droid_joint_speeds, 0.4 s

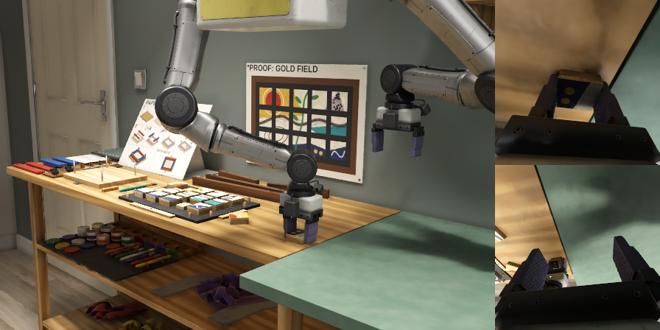R joints 22 44 -65 127 38 -93 70, 290 -171 218, 0 0 -100, 0 -100 0, 94. L joints -26 -2 -48 88 -21 -72 53, 76 -41 15, 0 0 -100, 3 -100 0, 50. Torso joints 683. Base. Camera -960 -847 446, 71 68 -19, 69 -72 0

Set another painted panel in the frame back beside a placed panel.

[0.00, 0.00, 0.00, 0.00, 0.00, 0.00, 0.00, 0.00, -0.04, 0.03, -0.02, 0.17, -0.01, -0.13, -0.02, 0.58, 0.001, 0.000, 0.000, 0.000]
